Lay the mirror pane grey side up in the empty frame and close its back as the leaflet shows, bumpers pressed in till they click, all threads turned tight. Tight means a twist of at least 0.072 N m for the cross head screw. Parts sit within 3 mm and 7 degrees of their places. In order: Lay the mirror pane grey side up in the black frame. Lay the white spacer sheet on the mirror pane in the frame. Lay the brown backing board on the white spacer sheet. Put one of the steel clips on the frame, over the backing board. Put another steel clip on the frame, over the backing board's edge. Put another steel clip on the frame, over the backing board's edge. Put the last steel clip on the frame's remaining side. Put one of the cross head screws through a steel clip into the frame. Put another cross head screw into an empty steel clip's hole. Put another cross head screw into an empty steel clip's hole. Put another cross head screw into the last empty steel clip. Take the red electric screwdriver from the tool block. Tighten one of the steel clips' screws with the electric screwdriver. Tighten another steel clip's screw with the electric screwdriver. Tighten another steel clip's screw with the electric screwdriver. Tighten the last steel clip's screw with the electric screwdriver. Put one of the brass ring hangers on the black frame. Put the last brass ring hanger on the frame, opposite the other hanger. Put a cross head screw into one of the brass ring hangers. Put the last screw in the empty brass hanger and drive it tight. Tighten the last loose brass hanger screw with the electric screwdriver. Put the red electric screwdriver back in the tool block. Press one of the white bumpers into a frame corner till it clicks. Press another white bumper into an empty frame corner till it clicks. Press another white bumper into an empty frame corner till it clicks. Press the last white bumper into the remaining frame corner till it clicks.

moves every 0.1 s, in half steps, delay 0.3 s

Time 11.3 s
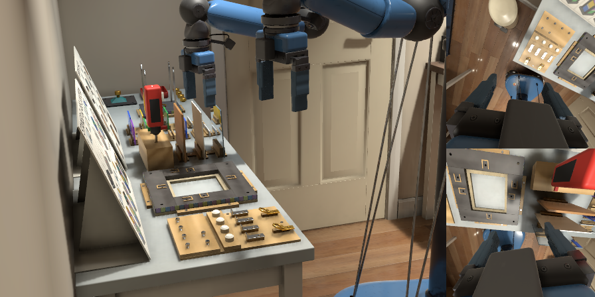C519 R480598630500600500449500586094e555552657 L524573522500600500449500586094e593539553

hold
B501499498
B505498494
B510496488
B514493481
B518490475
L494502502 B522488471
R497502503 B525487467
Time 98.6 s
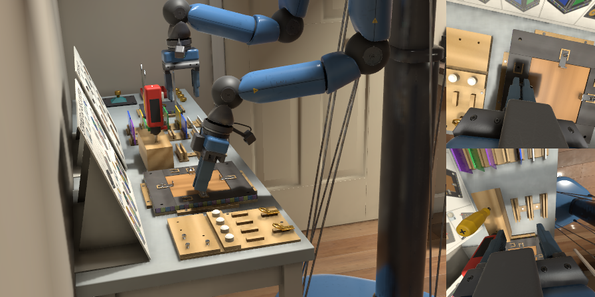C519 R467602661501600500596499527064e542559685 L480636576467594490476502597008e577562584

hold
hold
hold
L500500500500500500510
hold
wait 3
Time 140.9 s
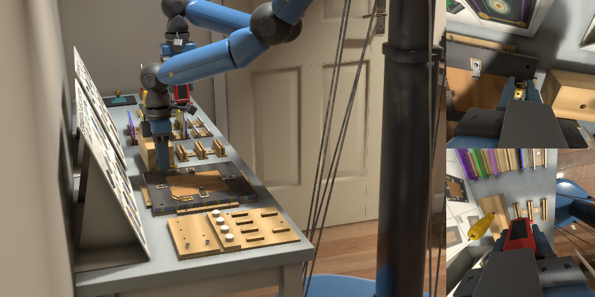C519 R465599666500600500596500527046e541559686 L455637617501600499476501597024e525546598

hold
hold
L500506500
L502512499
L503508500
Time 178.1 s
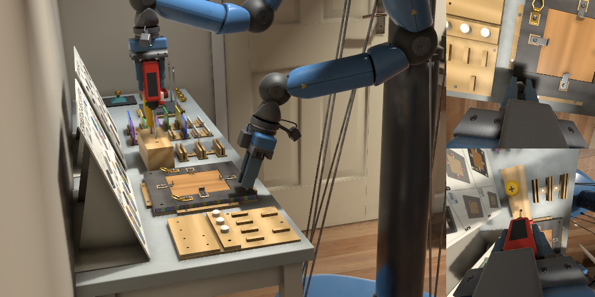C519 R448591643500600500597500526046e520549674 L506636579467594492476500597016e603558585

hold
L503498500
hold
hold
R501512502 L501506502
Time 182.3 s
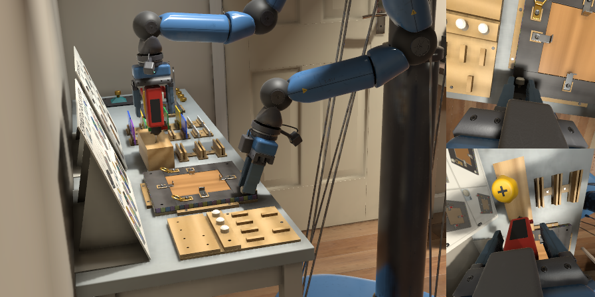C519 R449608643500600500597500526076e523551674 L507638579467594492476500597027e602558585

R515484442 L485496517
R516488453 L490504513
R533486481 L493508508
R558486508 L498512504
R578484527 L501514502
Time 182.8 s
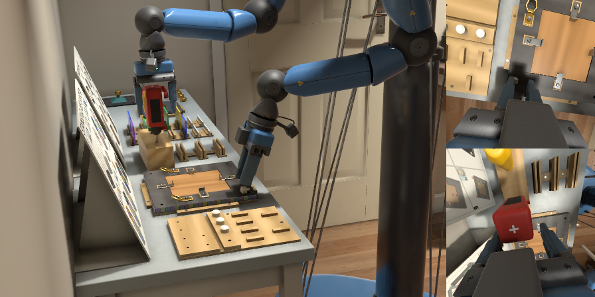C519 R452604631499600500597500526076e522549669 L505635582467594492476500597027e601558583

R585484545 L500520500
R554494570 L502526499
R511506594500498497500 L502530499
R483514609
R471516611 L502530499503500497500
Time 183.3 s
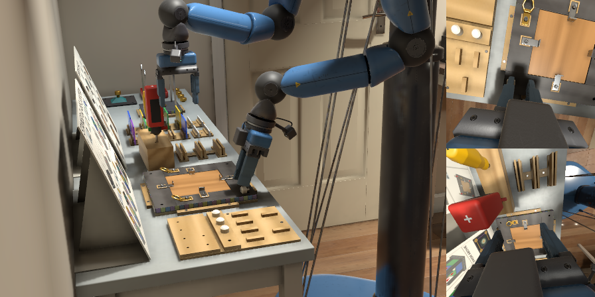C519 R469599634499600500597501526076e536556675 L504636583466594491476501597027e600558583

R473512591 L502522499
R481508562 L502514499
R488504530 L502510499
L502508499
hold
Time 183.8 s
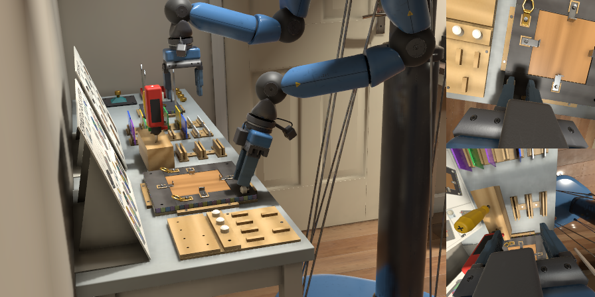C519 R468602662500600499596500527076e542559685 L504636583466593490476502597027e600558582

hold
hold
hold
hold
R496500498
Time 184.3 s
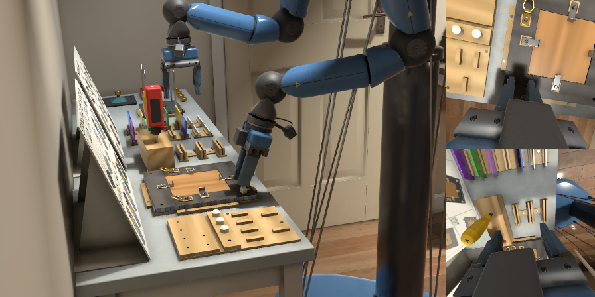C519 R466602666500600500596500527076e542559686 L504636583466594491476501597027e600558582

hold
hold
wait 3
L502516499
L502524499
R497502500 L502532499
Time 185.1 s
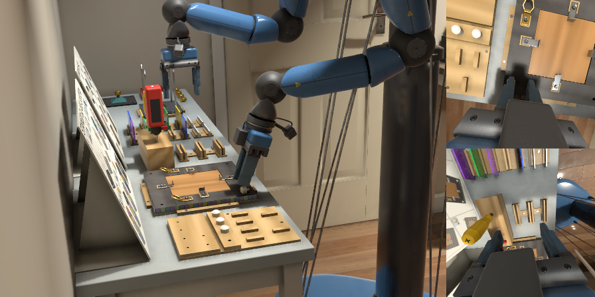C519 R466602666500600500596500527076e541559686 L504636583466594491476501597027e600558582

L502538499
L502538499
R493502495 L502536499
L502526499
L502514499
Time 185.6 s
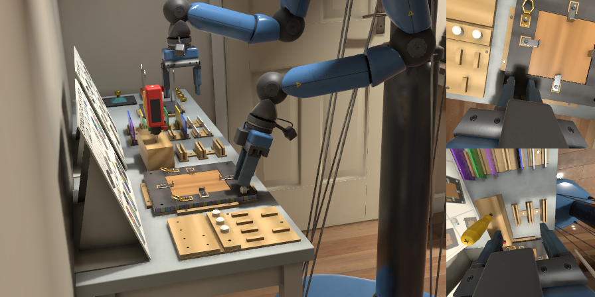C519 R466602666500600500596500527076e541559686 L504636583465593489476502597027e600558582

L502510499
L502508499
hold
hold
hold
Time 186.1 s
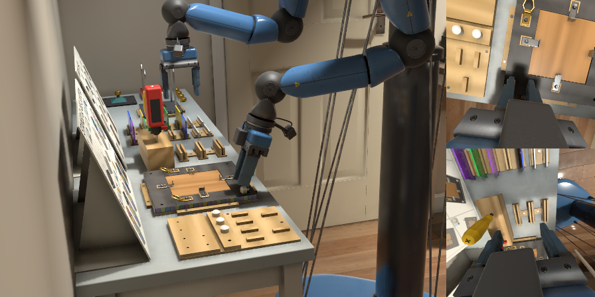C519 R466602665500600500596500527076e541559686 L504636583467594490476501597026e600559582

hold
L500506500502500499505
L500502500
L502498499
L502494499502500499500
L500486497506498488500
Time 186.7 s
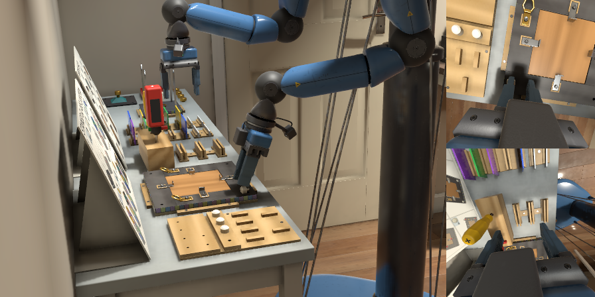C519 R466602666500600500596500527076e541559686 L504635583467594491476501597027e600558582

L499482493509496472500
L500490484514494447500
L501498479519492428500
L499502480518492437500
L500504487514496453500
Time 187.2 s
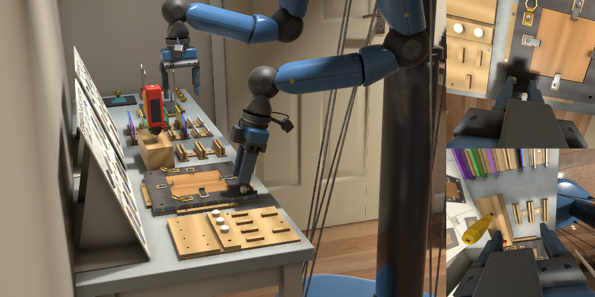C519 R466602665500600500596500527076e541559686 L504633582477597494475500597032e596560584

L502502493507498474500
hold
hold
hold
hold
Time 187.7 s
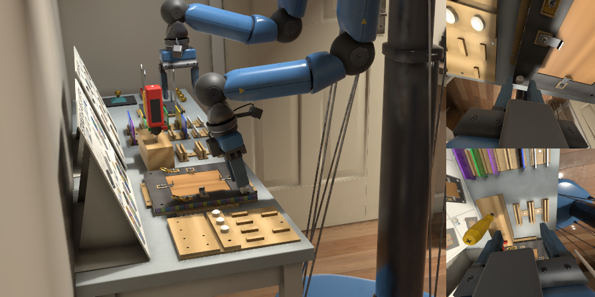C519 R465603665500600500596500527076e541559686 L504633578524597508470500595032e568562583

hold
L497502500
hold
hold
hold
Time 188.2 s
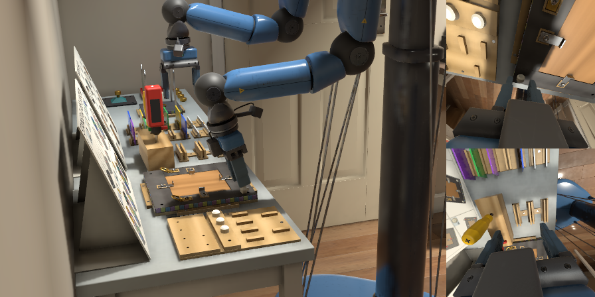C519 R466602666500600500596500527076e541559686 L505633578525597508469500595032e568562583

L500512500500506500500
L498524501500512500500
L498528501
L498524501500504500500
L500514500
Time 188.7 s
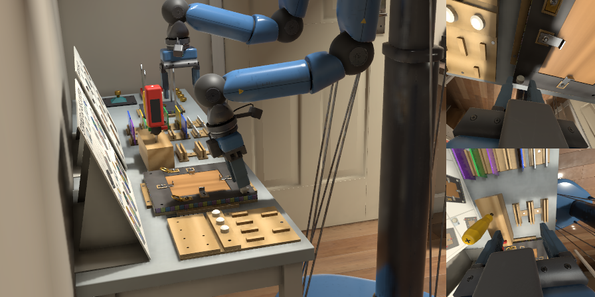C519 R466602665500600500596500527076e541559686 L504635578525597507471500596032e567562583

hold
hold
hold
hold
hold
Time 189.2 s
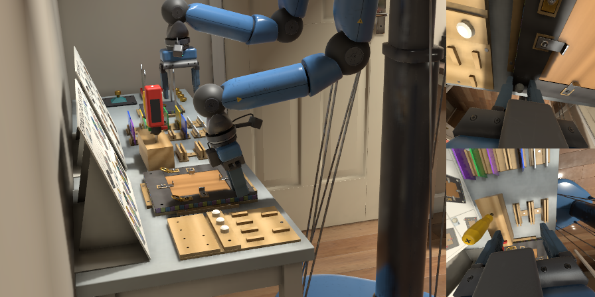C519 R466602665500600500596500527076e541559686 L504640578525597506476500597032e566561583

L503498500
hold
hold
hold
L500500500500500500497
hold
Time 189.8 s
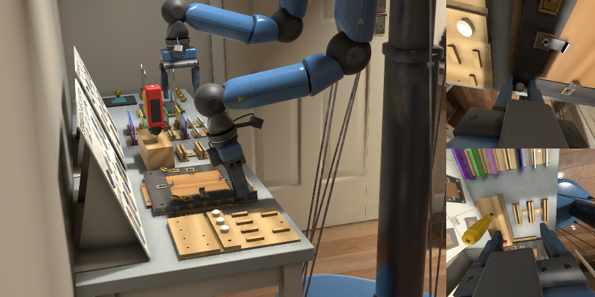C519 R466602665500600500596500527076e541559686 L504639578525597506476500597032e566561583

hold
L500500500500500500497
hold
L500498500500500500497
hold
L500500500500500500497
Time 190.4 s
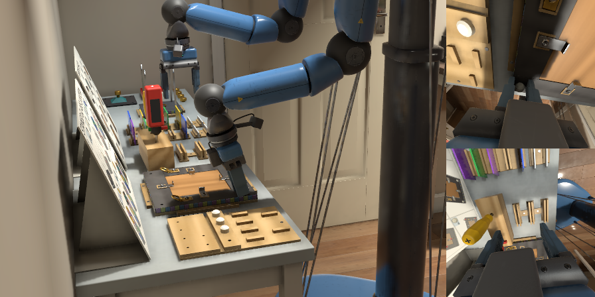C519 R466602665500600500596500527076e541559686 L504640578525597506476500597025e566561583

hold
L500500500500500500497
hold
L500500500500500500497
hold
